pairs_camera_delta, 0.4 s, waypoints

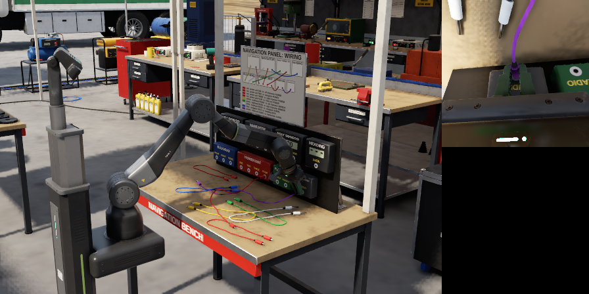R 328 186 2277, 38 77 51, -59 -23 77, 12. Base. Camera 878, 0 -96 -28

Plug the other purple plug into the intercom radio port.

position x=+0 y=-2 z=-1 rotation rx=+0.3 ry=+0.7 rz=-0.7 grip=+16 | base forward=+0 left=+0 turn_left=+0.0
